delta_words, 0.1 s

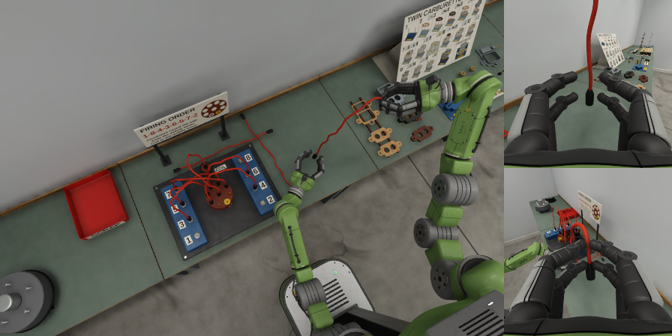R 441 830 509, -91 41 5, 5 -1 100, 2, tips 18 -9 147, 18 9 148, -18 14 146, -18 -8 146. L 278 1129 433, 48 3 88, 88 4 -48, 31, tips 19 23 146, 18 -24 147, -18 -24 146, -18 24 146. Base. Camera 1354, 3 95 32, 100 -3 0

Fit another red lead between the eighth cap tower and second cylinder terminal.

R right 0 tipaway 0 close 2t500525486i500465478m500469483r500531481 L right 4 down 1 away 4 close 3t500498500i500503500m500502500r500498500 B500500500
